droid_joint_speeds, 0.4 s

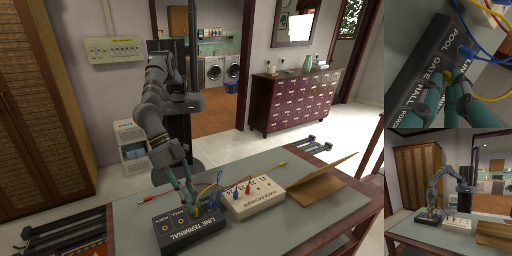R joints -12 29 54 76 41 43 -73, 796 -4 79, 51 34 -79, -16 94 30, 17. Torso joints 595. Base. Camera 1175 -50 521, -89 13 -44, 17 98 -4

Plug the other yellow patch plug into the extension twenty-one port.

[0.00, 0.00, 0.00, 0.00, 0.00, 0.00, 0.00, 0.79, 0.000, 0.000, 0.000, 0.000]
